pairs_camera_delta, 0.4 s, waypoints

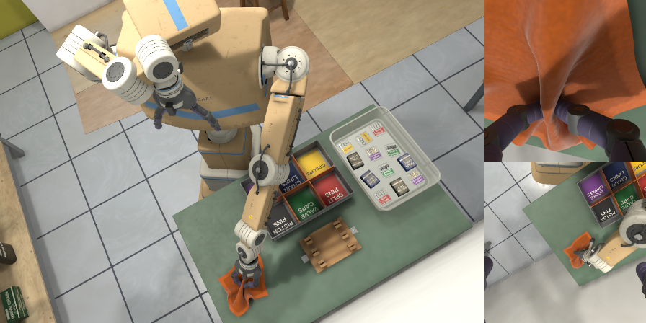R -133 -87 947, 12 45 88, 99 5 -16, 126, tips 0 -74 146, 0 74 147. L 14 436 1372, -4 73 68, 93 28 -24, 1, tips 0 -2 143, 0 -20 144. Base. Camera 1440, -13 -37 -92

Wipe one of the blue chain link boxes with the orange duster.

R: position x=+0 y=+0 z=+0 | L: position x=+0 y=-10 z=-14 rotation rx=+0.2 ry=+0.2 rz=-0.6 grip=-1 thumb thumb_x=+0 thumb_y=-24 thumb_z=-17 index index_x=+0 index_y=+39 index_z=-21 | base forward=+0 left=+0 turn_left=+0.0
